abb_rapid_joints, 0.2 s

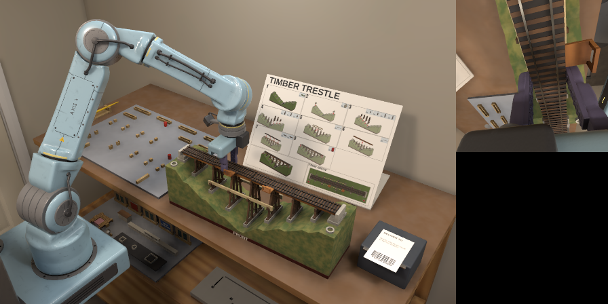R joints -8 31 -59 104 9 74 4, 448 -262 173, 1 0 -100, -100 -6 -1, 33. Torso joints 512. Base. Camera -320 -878 851, 64 53 -55, 63 -78 -2
MoveAbsJ [-7.6,30.6,-58.8,103.5,9.2,73.6,4.2], vmax, fine, tool0;
g_MoveTo 32.6;
Set_torso [512.4];
Set_base [0.0,0.0,0.0];

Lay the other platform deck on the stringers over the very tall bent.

MoveAbsJ [-7.0,31.0,-58.4,103.4,9.4,73.9,3.8], vmax, fine, tool0;
g_MoveTo 23.0;
Set_base [0.0,0.1,0.0];
